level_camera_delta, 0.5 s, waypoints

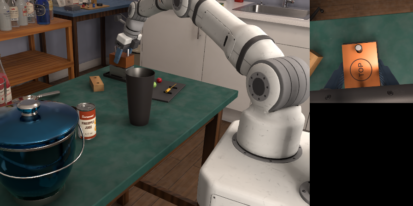R -124 448 1451, -32 92 21, 55 0 84, 58. Base. Camera 530, 2 41 91, 100 -4 0

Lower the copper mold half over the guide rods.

R500505500500500500526 B500500500
